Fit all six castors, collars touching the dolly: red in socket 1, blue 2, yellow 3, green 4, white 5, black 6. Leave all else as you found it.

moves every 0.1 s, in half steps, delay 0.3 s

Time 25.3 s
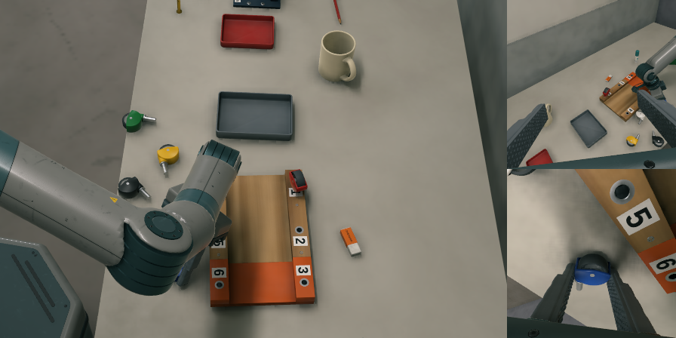C555 R472846428466587463574499432046e471745383 L457716549570554453445499417128e360737618

R518438503501506485500
R536454507503510470500
R567472512506518448500
R595484520512524427500
R624486527523530408500
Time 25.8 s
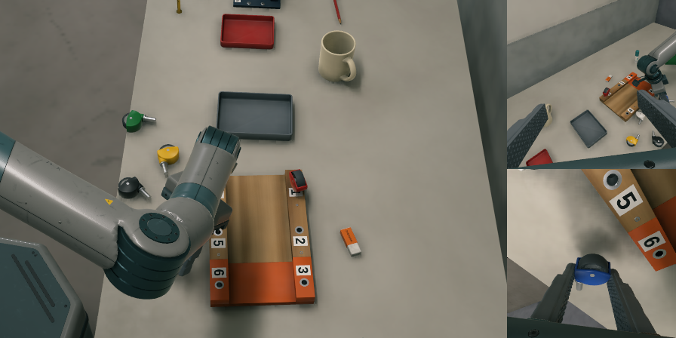C555 R476835429475590465571492430046e470739378 L457716549570554453445499417128e360737618

R643484533534530397500e478488457
R652482539546526395500e472496452
R651480545555520398500e471504457
R644482550561510409500
R635482553564498418500
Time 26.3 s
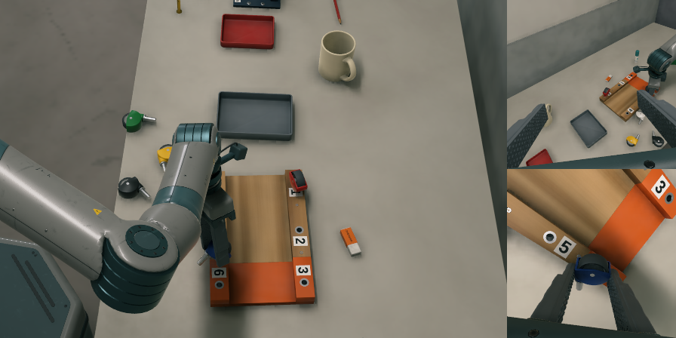C555 R501832433526594479543469415046e467736370 L457716549570554453445499417128e360737618

R620484551563488429500
R603486551559480441500
R579490544548476455500
R557494534536476467500
R533498523523482480500
